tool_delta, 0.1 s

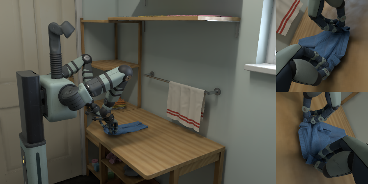R -160 694 1623, 4 100 2, 34 -3 94, 0, tips 13 36 102, 17 49 105, 3 48 105, -11 44 102. L -221 691 1715, 4 100 1, -100 4 3, 0, tips 15 -38 101, 18 -49 105, 4 -50 105, -11 -45 103. Base. Camera 726, 0 25 97, 100 -1 0

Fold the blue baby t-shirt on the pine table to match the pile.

R495507482503500501500t501514494i500489495m501493497r500499500 L495495481496500498500t500487494i499511496m500505497r500501500 B500500500
